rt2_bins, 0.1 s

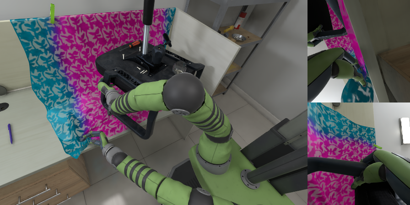R 389 -766 189, -52 -73 -44, 64 -68 36, 5, tips 18 29 149, 23 52 141, 6 47 139. L 625 -569 31, 83 -51 -21, 50 86 -11, 0, tips 19 -30 147, 23 -45 144, 8 -40 143. Camera 537 -124 785, -39 -52 -76, -87 49 11

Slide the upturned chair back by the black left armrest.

0 128 120 128 127 129 123 255 128 128 128 128 128 128 128 128 128 127 128 128 128 128 128 255 128 128 128 128 128 128 128 128 128
